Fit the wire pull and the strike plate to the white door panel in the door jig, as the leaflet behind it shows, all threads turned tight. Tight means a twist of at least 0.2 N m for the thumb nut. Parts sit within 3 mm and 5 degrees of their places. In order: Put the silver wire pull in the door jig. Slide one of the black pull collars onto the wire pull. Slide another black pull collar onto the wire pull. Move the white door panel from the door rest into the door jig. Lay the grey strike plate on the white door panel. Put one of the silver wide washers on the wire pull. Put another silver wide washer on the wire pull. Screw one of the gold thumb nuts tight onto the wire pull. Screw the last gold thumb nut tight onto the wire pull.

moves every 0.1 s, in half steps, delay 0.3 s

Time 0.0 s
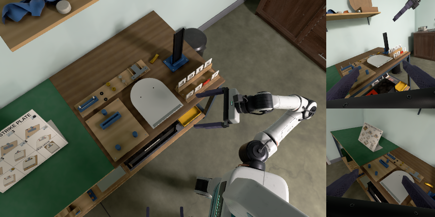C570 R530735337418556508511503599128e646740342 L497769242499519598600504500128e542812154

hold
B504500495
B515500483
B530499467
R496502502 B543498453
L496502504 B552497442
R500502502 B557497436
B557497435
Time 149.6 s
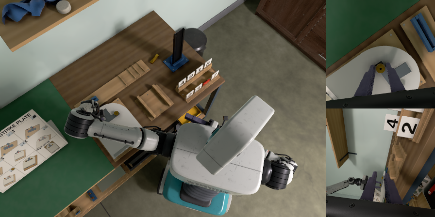C570 R526817360411499546500600501022e646802287 L408826352500600500459500591033e424696313

L500500500500406500500
L500500500500442500500
hold
L500500500500498498500
hold
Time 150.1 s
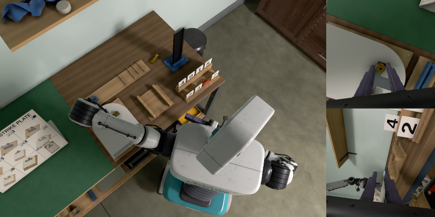C570 R526817360411499546500600501022e646802287 L408826352500600500406499533033e427693321

hold
L500500500500500500467
hold
hold
hold
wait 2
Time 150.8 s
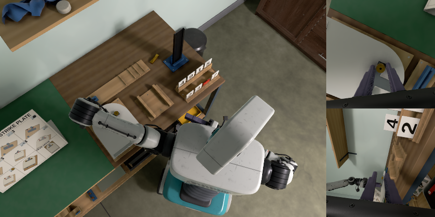C570 R526817360411499546500600501022e646802287 L408826352500600500404500530033e427693321

L500500500500508500500
L500500500500546500500
L500500500500584500500
L500500500500600500500e484514463
L500500500500604500500
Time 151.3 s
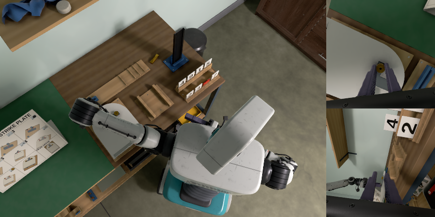C570 R526817360411499546500600501022e646802287 L408826352500600500407500536023e427693320

L500500500500604500500
L500500500500602500500
L500500500502602500500
L500500500502604500500e486520465
L500500500500604500500
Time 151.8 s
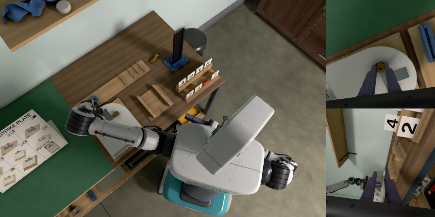C570 R526817360411499546500600501022e646802287 L408826352500600500468500595023e423697312

L500500500500604500500
L500500502502604500500
L500500502502604500500
L500500502500604500500
L500500502500604500500e491520478
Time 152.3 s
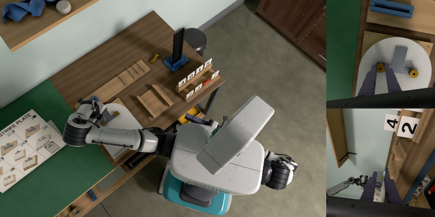C570 R526817360411499546500600501022e646802287 L408826352500600500569500572023e420702304

L500500502502604500500
L500500502502604498500
L500500502500604498500
L500500502500604500500
L500500502500604500500e495516484
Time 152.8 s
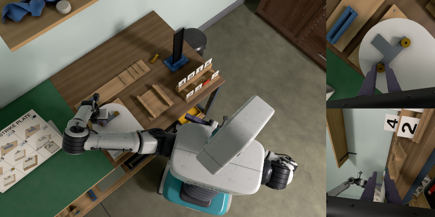C570 R526817360411499546500600501022e646802287 L408826351500600500600500491023e418706299

L500500502500604500500
L500500502500604500500
L500500500500604500500
L500500500500604500500
L502500500500602500500e497516488
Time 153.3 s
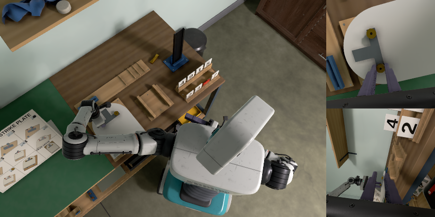C570 R526817360411499546500600501022e646802287 L408826352500600500546500411023e417710295

L502500500500602500500
L500500500500598500500
L500500500500560500500
L500500500500520500500
hold
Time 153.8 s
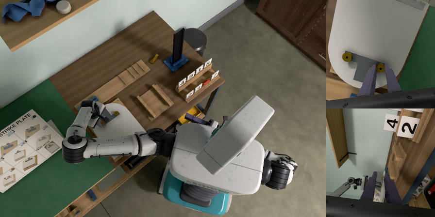C570 R526817360411499546500600501022e646802287 L408826352500600500443500418023e416713292

hold
L500500500500500500510
hold
hold
hold
L500500500500492500500
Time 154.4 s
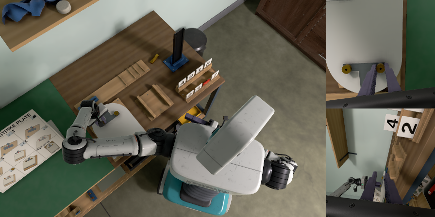C570 R526817360411499546500600501022e646802287 L408826352500600500429500429025e416713292

L500500500500456500500
L500500500500418500500e500498502
L500500500500402500500
L500500500500398500500
L500500500500398500500
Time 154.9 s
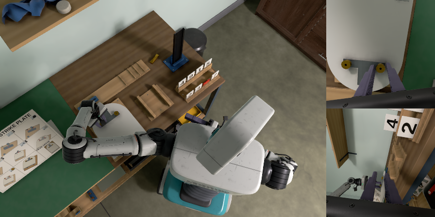C570 R526817360411499546500600501022e646802287 L408826352500600500448500415033e416713293

L500500500500398500500
L500500500500398500500
L500500500500398500500e504490508
L500500500502398500500
L500500500502398500500
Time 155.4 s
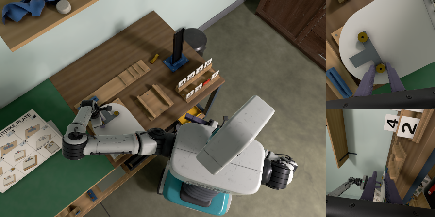C570 R526817360411499546500600501022e646802287 L408826352500600500550500413033e417709296

L500500500500398500500
L500500502500398500500e503490512
L500500500500398500500
L502500500500398500500
L500500500500398500500
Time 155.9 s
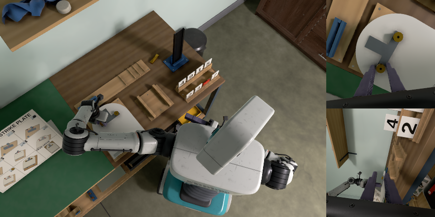C570 R526817360411499546500600501022e646802287 L408826352500600500600500493033e418706299

L500500500500398500500
L500500500500398500500e505486516
L500500500500398500500
L500500500500398500500
L500500500500398500500
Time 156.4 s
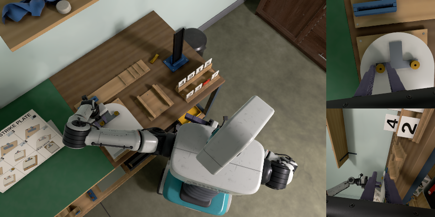C570 R526817360411499546500600501022e646802287 L408826352500600500568500573033e420702304

L500500500500398500500
L500500500500398500500e513482525
L500500500500398500500
L500500500500398500500
L500500500500398500500
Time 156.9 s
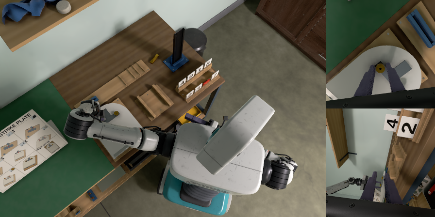C570 R526817360411499546500600501022e646802287 L408826352500600500477500597033e422698310

L502500500500398500500e515488529
L500500500500398500500
L500500500500406500500
L500500500500442500500
hold
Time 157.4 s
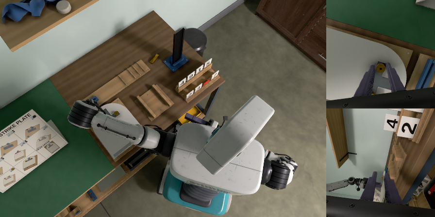C570 R526817360411499546500600501022e646802287 L408826352500600500406500535033e426694319

hold
L500500500500500500467
hold
hold
hold
hold
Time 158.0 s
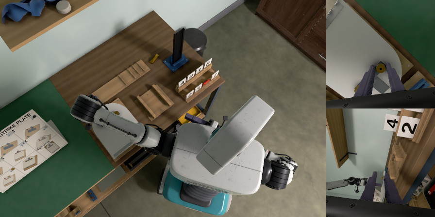C570 R526817360411499546500600501022e646802287 L408826352500600500400500499033e429692324

hold
L500500500500508498500
L500500500500546498500
L500500500500588500500
L500500500500606500500e480514461
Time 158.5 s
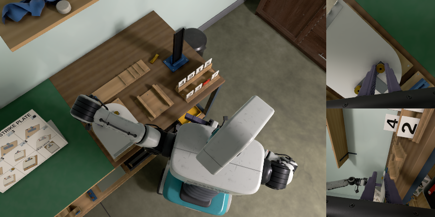C570 R526817360411499546500600501022e646802287 L408826352500600500400500500023e429692324

L500500500500608500500
L500500500500608500500
L500500500500608500500
L500500500500608500500e484520463
L500500500500608500500
